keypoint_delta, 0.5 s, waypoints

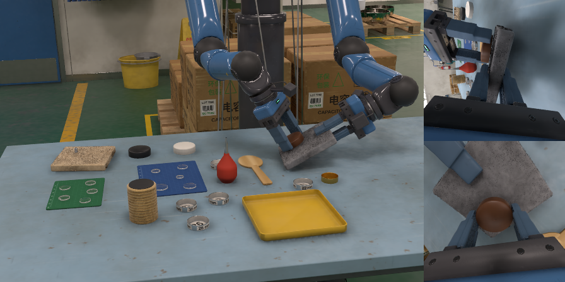R 187 519 1479, 50 86 0, -46 27 -84, 59. L 263 506 1457, -87 50 0, 50 87 0, 23. Base. Camera 1372, -1 33 94, 100 3 0

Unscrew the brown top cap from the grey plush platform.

R500500500433539492567462507 L500500500489479501512520501 B500500500
